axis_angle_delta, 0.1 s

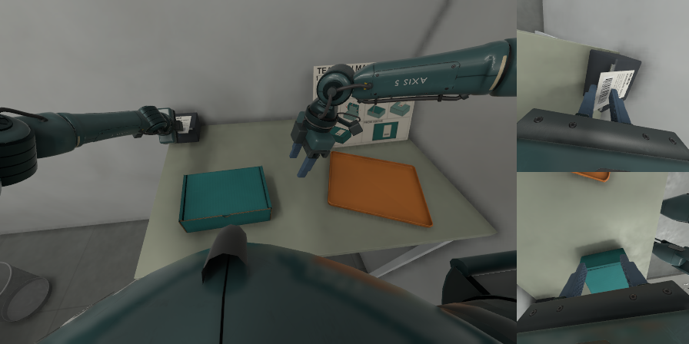R 440 -155 170, -2 20 -98, -100 -5 1, 60. L 736 224 84, 70 -1 -71, 71 0 70, 24. Base. Head -7 50. Camera 106 -9 547, 64 -8 -76, -12 -99 0

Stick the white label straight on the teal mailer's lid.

right position: 0.0 0.0 0.0
left position: 0.4 0.0 0.8; rotation: 0.27 0.90 -0.34 0.1; gripper: 1.3
